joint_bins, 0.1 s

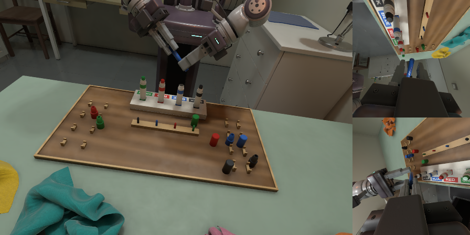R joints -6 16 12 132 97 44 -77, 388 -1 241, 25 72 -65, 0 -67 -74, 11. L joints 2 1 51 99 70 49 19, 401 45 208, 13 -70 -70, 96 -9 26, 34. Torso joints 711. Base. Camera 941 51 465, -75 -1 -66, -12 99 12

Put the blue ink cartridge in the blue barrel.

128 128 128 128 128 128 128 0 129 127 128 129 127 129 128 92 128 128 128 128
